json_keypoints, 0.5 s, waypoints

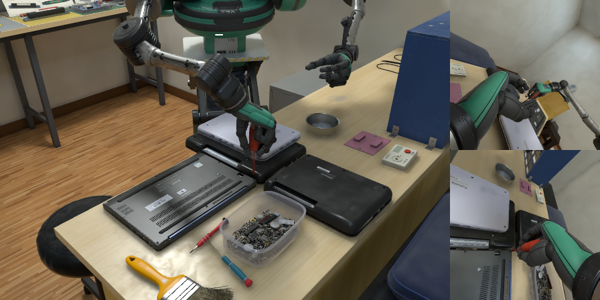R 580 4 102, 5 -5 -100, -21 98 -6, 9, tips 16 33 124, 24 58 125, 6 57 125, -10 43 56, -22 42 51. L 363 212 207, 37 -93 -2, -93 -36 -3, 42, tips 15 -18 124, 23 -75 126, 6 -75 125, -10 -40 66, -21 -39 60. Base. Camera 1373 -137 584, -85 8 -51, 11 99 -2
{"right": {"points": [573.5, 10.0, 221.4, 583.0, -9.8, 102.5, 576.8, 18.7, 100.9], "thumb": [16.1, 33.4, 124.3], "index": [23.7, 57.8, 125.5], "middle": [5.7, 57.3, 124.8], "ring": [-9.8, 43.5, 55.8], "little": [-21.6, 42.3, 50.6]}, "left": {"points": [319.4, 323.2, 209.2, 334.5, 200.3, 205.7, 392.0, 222.8, 207.7], "thumb": [14.5, -18.1, 124.5], "index": [23.2, -74.8, 125.6], "middle": [5.9, -74.9, 125.4], "ring": [-10.2, -40.4, 66.1], "little": [-21.4, -38.8, 59.6]}, "base": [0.0, 0.0, 0.000]}

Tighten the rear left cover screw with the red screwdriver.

{"right": {"points": [576.7, 11.5, 219.3, 584.7, -4.0, 100.2, 580.3, 16.1, 99.0], "thumb": [16.3, 49.4, 119.2], "index": [22.5, 50.5, 122.7], "middle": [6.1, 49.1, 120.6], "ring": [-9.9, 43.6, 55.7], "little": [-21.2, 42.4, 50.5]}, "left": {"points": [319.4, 322.9, 209.2, 334.3, 200.0, 205.7, 392.1, 222.6, 207.7], "thumb": [14.6, -18.2, 124.5], "index": [23.2, -74.9, 125.5], "middle": [5.9, -75.0, 125.4], "ring": [-10.2, -40.5, 65.6], "little": [-21.1, -38.8, 59.6]}, "base": [0.0, -0.1, 0.000]}
